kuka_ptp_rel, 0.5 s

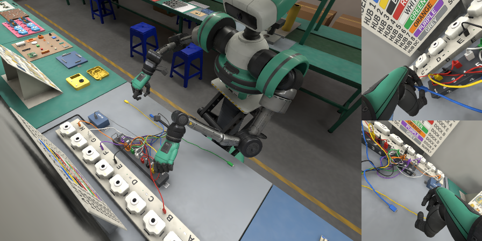R joints 18 58 -19 128 44 -73 32, 450 -230 99, -1 0 -100, 98 20 -1, 7, tips 18 31 107, 18 63 108, 6 43 74, -10 40 66, -22 39 60. L joints 32 13 -28 104 -15 -100 39, 542 186 82, -1 23 -97, -92 -38 -8, 0, tips 17 -36 107, 19 -55 109, 7 -44 63, -10 -42 56, -22 -42 51. Torso joints 273. Base. Camera 721 516 796, -39 -55 -74, -85 52 6

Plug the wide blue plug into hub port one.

R: PTP_REL {A1 -0.01, A2 -0.09, A3 -0.12, A4 -0.12, A5 -0.11, A6 0.06, A7 -0.04}
R: GRIP(7.3)
L: PTP_REL {A1 0.94, A2 -0.04, A3 0.36, A4 -5.85, A5 0.59, A6 4.95, A7 0.72}
